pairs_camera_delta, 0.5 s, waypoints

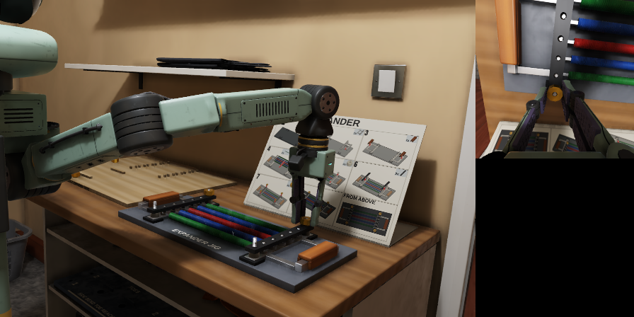R 149 123 937, -5 98 19, -81 -15 56, 25. Base. Camera 354, 5 -98 -19

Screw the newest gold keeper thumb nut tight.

position x=+1 y=+0 z=-1 rotation rx=-0.3 ry=+5.0 rz=+0.9 grip=-10 | base forward=+0 left=+0 turn_left=+0.0
